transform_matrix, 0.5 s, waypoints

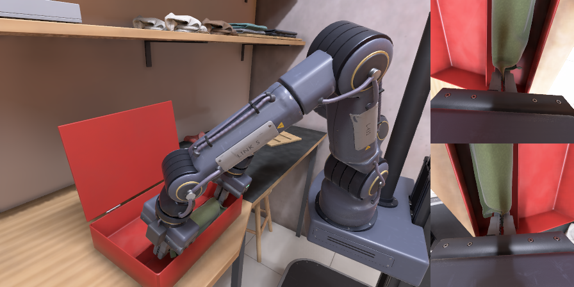R 367 349 54, 32 -1 -95, 95 -1 32, 4. L 370 573 55, 33 0 -94, -94 1 -33, 4. Base. Camera 57 845 471, 51 -77 -38, -83 -56 2
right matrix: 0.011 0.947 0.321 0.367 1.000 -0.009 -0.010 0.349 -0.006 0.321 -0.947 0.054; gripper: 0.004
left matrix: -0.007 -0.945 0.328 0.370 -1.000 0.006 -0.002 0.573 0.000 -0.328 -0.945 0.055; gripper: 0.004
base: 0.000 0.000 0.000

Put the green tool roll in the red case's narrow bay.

right matrix: 0.009 0.956 0.292 0.367 1.000 -0.008 -0.004 0.350 -0.001 0.292 -0.956 0.029; gripper: 0.002
left matrix: -0.009 -0.950 0.312 0.369 -1.000 0.007 -0.006 0.571 0.003 -0.312 -0.950 0.029; gripper: 0.003
